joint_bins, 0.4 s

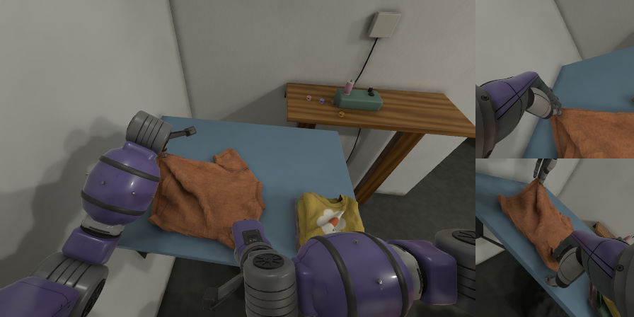R joints 72 27 -100 130 4 -92 87, 321 23 39, 5 2 -100, 96 28 6, 37, tips 15 21 124, 21 73 125, 4 72 125, -13 73 122. L joints 42 20 -11 104 -10 -89 46, 551 294 93, 11 9 -99, -78 -61 -14, 0, tips 16 -39 125, 22 -53 126, 4 -48 126, -13 -47 122. Torso joints 459. Base. Head 8 48. Camera 151 11 545, 66 9 -74, 14 -99 0

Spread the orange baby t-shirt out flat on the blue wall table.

136 131 133 141 136 126 119 97 128 128 128 128 128 128 128 128 128 128 128 128 129 130 128 127 133 130 123 0 128 128 128 128 128 128 128 128 128 128 128 128 128 128 128 128 128 128
